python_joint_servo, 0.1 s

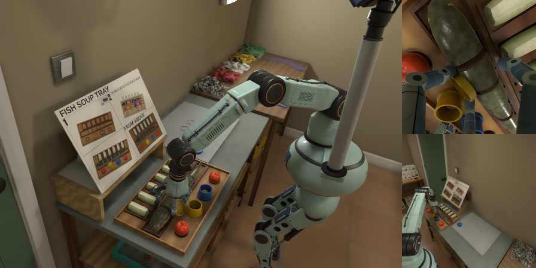R joints -51 64 59 -10 51 119, 404 513 45, 5 -1 -100, 47 -88 3, 75, tips 0 -32 147, 50 29 147, -40 26 148. Torso joints 291. Base. Camera 93 1206 885, 27 -78 -56, -91 -40 11
arm.servo_j([-0.888, 1.126, 1.032, -0.174, 0.889, 2.074])
arm.gripper.move(0.075)
arm.move_thumb(0.000, -0.032, 0.147)
arm.move_index(0.050, 0.029, 0.147)
arm.move_middle(-0.040, 0.026, 0.148)
torso.move(0.291)
base.move(0.000, 0.000, 0.000)

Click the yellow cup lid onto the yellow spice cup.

arm.servo_j([-0.891, 1.093, 1.045, -0.173, 0.907, 2.072])
arm.gripper.move(0.061)
arm.move_thumb(0.000, -0.025, 0.145)
arm.move_middle(-0.034, 0.019, 0.147)
